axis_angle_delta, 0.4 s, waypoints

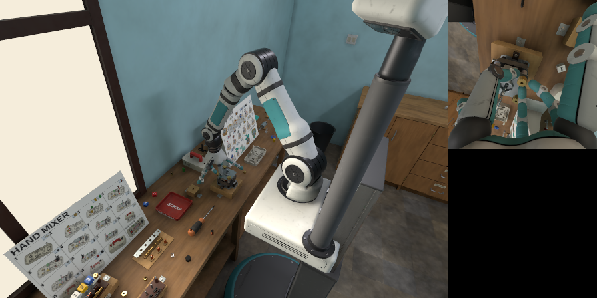R 467 -108 121, -11 -7 -99, 78 -63 -4, 25, tips 0 -21 147, 113 -37 129, 12 17 146, -12 16 146, -113 -37 129. Base. Camera -21 662 958, 41 -69 -60, -85 -52 2

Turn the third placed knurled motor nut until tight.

position: 0.0 0.0 0.0; rotation: -0.01 0.00 1.00 53.5; gripper: 1.8; thumb: 0.0 0.5 0.0; index: 0.0 0.0 0.0; middle: -0.2 -0.3 0.0; ring: 0.3 -0.4 0.1; little: 0.0 0.0 0.0
base: 0.0 0.0 0.0
